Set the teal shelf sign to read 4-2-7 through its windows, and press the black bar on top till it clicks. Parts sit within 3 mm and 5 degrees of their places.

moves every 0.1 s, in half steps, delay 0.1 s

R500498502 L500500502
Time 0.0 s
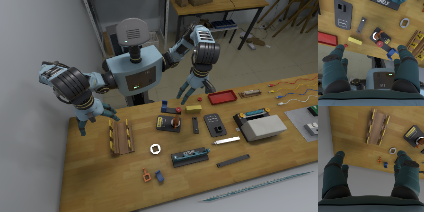C557 R447626315500600500589500545112t519434631i519566631m481566631r481434631e398608361 L544631352500600500411500454112t519566631i519434631m481434631r481566631e550603424

R500496502 L500496504
R500488504e502488498 L500486504e500488498
R500474504e500474498 L500474504e500474498
R500458504e500458498 L500460502e500460498
R500446504e504450498 L500448502e500452496
R502436502e510444500 L502436502e496448494
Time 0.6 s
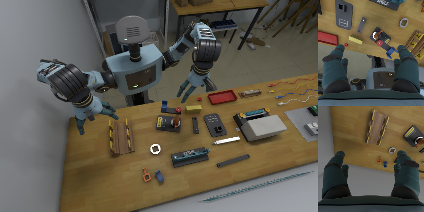C557 R446621315500600500589500545112t519434631i519566631m481566631r481434631e398602361 L544626352500600500411500454112t519566631i519434631m481434631r481566631e550597424

R502434502e510444500 L502434502e496448494
R502440502e506444498 L500440504e498448496
R500444504e502446498 L500444504e500448498
R500446504e500448498 L500446504e500448498
R500446504e502448498 L500446502e500448498
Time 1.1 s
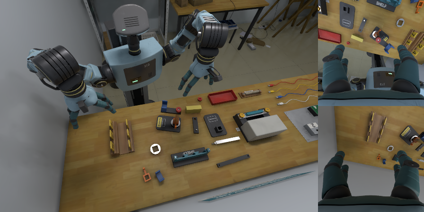C557 R447608315500600500589500545112t519434631i519566631m481566631r481434631e399590361 L544613352500600500411500454112t519566631i519434631m481434631r481566631e550586423

R500446502e502446498 L500446502e500448498
R500446502e502446500 L500446502e500448498
R500446502e502446500 L500446504e500448498
R500448504e500448498 L500448504e500448498
R500446504e500448498 L500448504e500448498
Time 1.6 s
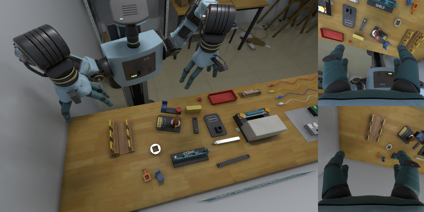C557 R447597315500600500589500545112t519434631i519566631m481566631r481434631e399579361 L544601352500600500411500454112t519566631i519434631m481434631r481566631e550574423

R500446504e502448498 L502446504e500448498
R500446504e502448498 L502448504e500448498
R500448504e502448498 L500448502e500450498
R500454502e498450498 L500454502e502450500
R500464502e494454498 L500464502e506452502
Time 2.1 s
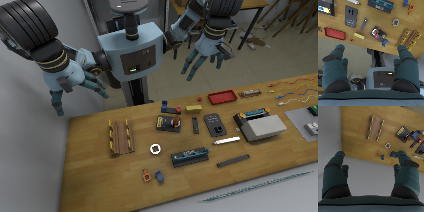C557 R447586315500600500589500545112t519434631i519566631m481566631r481434631e398568361 L544590352500600500411500454112t519566631i519434631m481434631r481566631e550563423

R500478502 L500478504
hold
hold
hold
B500500499
B500502493
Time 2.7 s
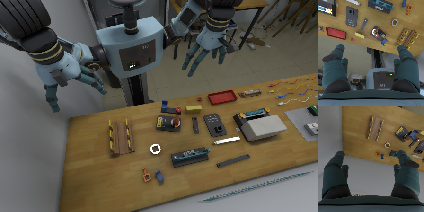C557 R446582315500600500589500545112t519434631i519566631m481566631r481434631e397564361 L544587352500600500411500454112t519566631i519434631m481434631r481566631e550559424

B500504483
B501507472
B501509462
R502498504 B501511453
B501513444
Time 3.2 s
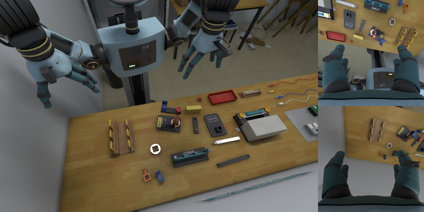C557 R438582319500600500593500536112t519434631i519566631m481566631r481434631e393564371 L538587346500600500407500463112t519566631i519434631m481434631r481566631e552559415

B501515437
B502516431
B502517427
B502518424
B502518422
